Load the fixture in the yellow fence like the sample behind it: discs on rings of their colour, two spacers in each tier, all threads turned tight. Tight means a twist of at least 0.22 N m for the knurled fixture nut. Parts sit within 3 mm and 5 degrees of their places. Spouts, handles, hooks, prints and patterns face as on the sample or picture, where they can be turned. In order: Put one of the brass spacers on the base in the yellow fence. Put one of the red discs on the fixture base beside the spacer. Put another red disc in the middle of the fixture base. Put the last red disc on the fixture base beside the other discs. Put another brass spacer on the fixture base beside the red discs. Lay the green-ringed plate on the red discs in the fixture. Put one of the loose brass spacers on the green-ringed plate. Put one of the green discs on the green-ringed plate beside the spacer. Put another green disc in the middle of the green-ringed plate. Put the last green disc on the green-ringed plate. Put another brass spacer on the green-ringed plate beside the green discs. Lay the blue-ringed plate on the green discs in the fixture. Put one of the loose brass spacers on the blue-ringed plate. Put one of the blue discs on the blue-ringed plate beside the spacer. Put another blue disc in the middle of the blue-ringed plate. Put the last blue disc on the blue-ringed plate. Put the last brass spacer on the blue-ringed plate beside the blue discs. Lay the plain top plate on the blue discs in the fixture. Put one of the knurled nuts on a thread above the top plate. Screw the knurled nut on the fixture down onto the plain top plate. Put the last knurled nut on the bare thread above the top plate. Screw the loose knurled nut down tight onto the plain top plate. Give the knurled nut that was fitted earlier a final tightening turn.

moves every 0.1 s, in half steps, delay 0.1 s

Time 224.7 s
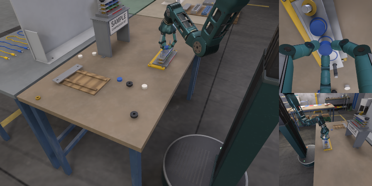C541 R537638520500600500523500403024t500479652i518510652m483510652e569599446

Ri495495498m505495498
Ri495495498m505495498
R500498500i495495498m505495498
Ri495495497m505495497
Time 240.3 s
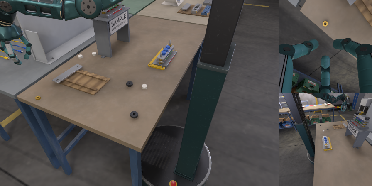C541 R371604432501600500597499475033t500476653i522512652m479512653e454552437

hold
hold
R498502501
R498510501e500508500
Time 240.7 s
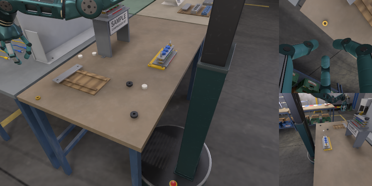C541 R372603432500600500597500475033t500476653i522512652m479512653e454551437

R500520500e500520500
R502532499e500534500
R500540500e500542500
R500552500e500548500
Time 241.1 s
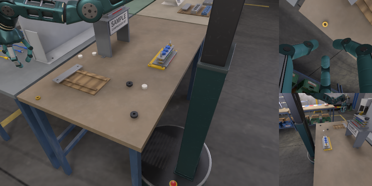C541 R372608432500600500597500475033t500476653i522512652m479512653e454555437

R500558500e500548500
R500552500e500546500
R500544500e500544500
R500542500e500544500
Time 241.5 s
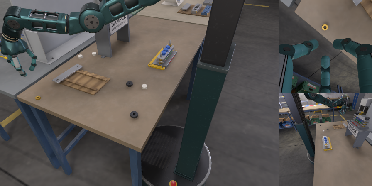C541 R372620432501600500597500475033t500476653i522512652m479512653e454565437

R500544500e500544500
R500546500e500544500
R500542500e500544500
R500544500e500544500
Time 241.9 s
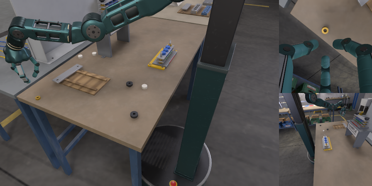C541 R372629432500600500597500475033t500476653i522512652m479512653e454574437

R500542500e500544500
R500544500e500544500
R500542500e500544500
R501542502e500544500
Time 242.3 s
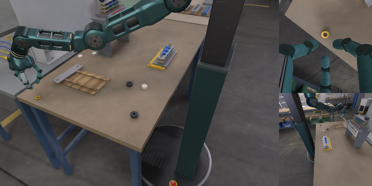C541 R372638432500600500597500475033t500476653i522512652m479512653e454583437

R501542502e500544500
R500538500e500544500
R500530500e500540500
R500514500e500526500
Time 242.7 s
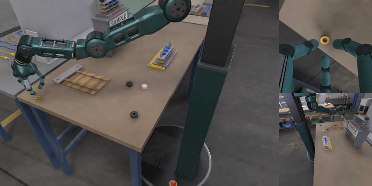C541 R372646432500600500597500475033t500476653i522512652m479512653e454592437

R500504500
hold
hold
hold
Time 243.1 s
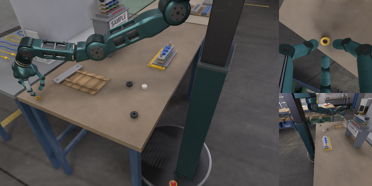C541 R372647432500600500597500475033t500476653i522512652m479512653e454595437

R500514500
R499526498
R499538498
R499540498t500504499i498499500m503499500
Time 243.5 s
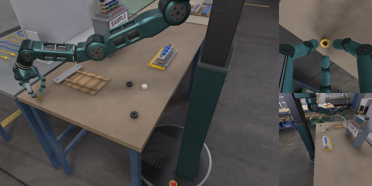C541 R372651432501600500597499475033t500476653i522512652m479512653e454595437

R500534500t500506499i496498500m504497500
R500524500t500506500
R500512500t500505500i496498500m505497500
Rt500505500i496498500m505497500
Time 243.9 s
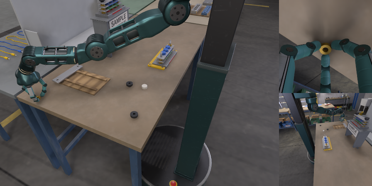C541 R372657431500600500597500475024t500481652i518511652m482510652e454595437

Rt500501500i496498500m502499500
Rt500501499i499500500m502499499
R501502502t500504498i496497498m506497497
R501490502t500507497i494496496m508495496
R501474504
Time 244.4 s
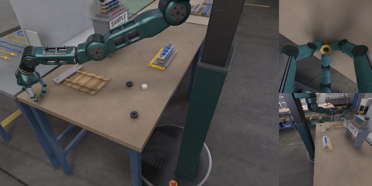C541 R372657431500600500597500475020t500483653i517510653m484509653e454595437

R511466513500506500500
R523468528500514500500
R538476546500520500500
R548478559500526500500
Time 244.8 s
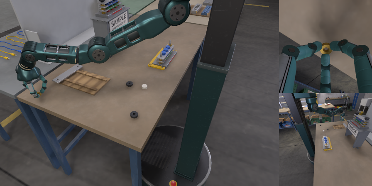C541 R374651434500600500596500471019t500484652i516509652m484509653e456600438

R553482563500528500500
R553482563500530500500
R554486565501530497500
R554486565501530497500
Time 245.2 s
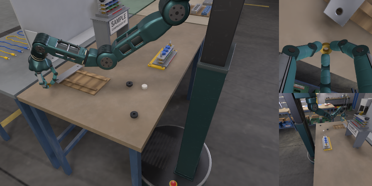C541 R384647446499600500588501453019t500484652i516509652m484509653e462611443

R554486565501530497500
R555488567500530500500
R554490565500528500500
R555490567501528497500
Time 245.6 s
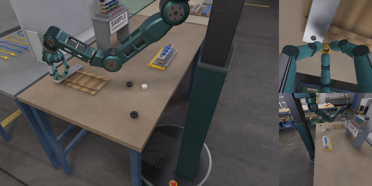C541 R395644460500600500577500436019t500484652i516509652m484509653e467618448

R554490565501530497500
R554492565500530500500
R554494565500530500500
R552494566501530497500
